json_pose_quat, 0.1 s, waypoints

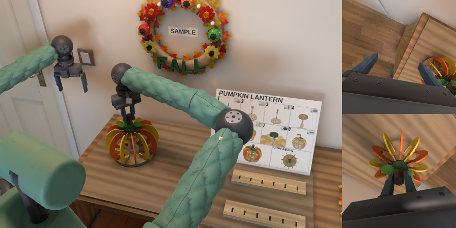R 653 260 208, 0 0 -100, -91 42 0, 25. L 639 574 265, 0 0 -100, 42 -91 0, 110. Camera -173 -580 1022, 66 49 -57, 57 -82 -5
{"right": {"position": [0.653, 0.260, 0.208], "rotation": [0.002, -0.537, 0.843, 0.001], "gripper": 0.025}, "left": {"position": [0.639, 0.574, 0.265], "rotation": [0.002, 0.976, 0.218, 0.001], "gripper": 0.110}}

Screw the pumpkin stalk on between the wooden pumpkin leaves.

{"right": {"position": [0.653, 0.261, 0.206], "rotation": [0.005, -0.403, 0.915, -0.002], "gripper": 0.000}}
